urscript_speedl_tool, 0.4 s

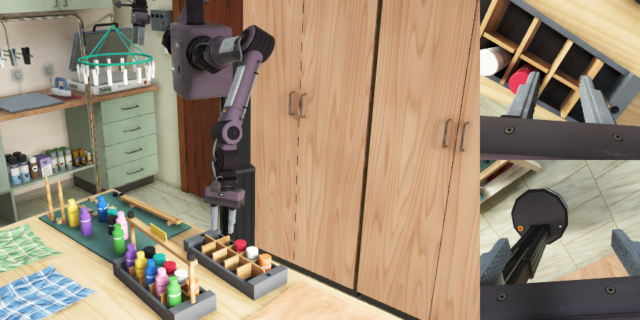R -436 261 2198, -9 99 -10, -39 6 92, 110. L -55 701 1335, -7 98 -16, -93 0 38, 43. Base. Camera 827, 0 34 94, 100 0 0

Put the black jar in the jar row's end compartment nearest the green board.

speedl(in_tool([0.000, 0.000, 0.000, 0.00, 0.00, 0.00]), a=5) # right
rq_move(0) # right
speedl(in_tool([-0.006, 0.162, -0.011, -0.11, 0.00, 0.69]), a=5) # left
rq_move(156) # left
set_base([0.000, 0.000, 0.000])
